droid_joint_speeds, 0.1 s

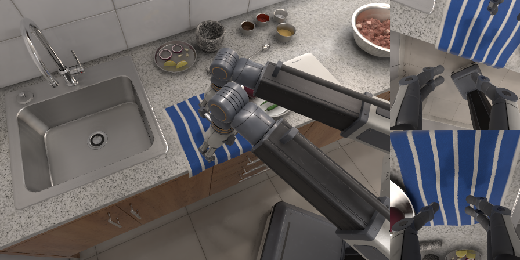R joints 3 93 221 -2 -90 -48, 703 -215 84, 5 -3 -100, 71 70 2, 49, tips 0 -39 146, 12 29 147, -12 26 146. L joints -20 100 209 0 -99 80, 640 -45 161, 3 0 -100, -50 -87 -1, 51, tips 0 40 146, 12 -28 147, -12 -28 147. Torso joints 663. Camera 578 261 858, 19 -43 -88, -93 -37 -1

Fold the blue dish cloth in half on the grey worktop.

[0.05, -0.02, 0.091, 0.00, 0.02, -0.05, 0.71, 0.000, 0.029, 0.000, 0.000, -0.015, 0.000, 0.000, 0.000, 0.000, -0.14, -0.19, 0.016, 0.08, 0.21, -0.27, 0.71, 0.000, -0.036, 0.000, 0.000, 0.000, 0.000, 0.000, 0.000, 0.000, 0.000]
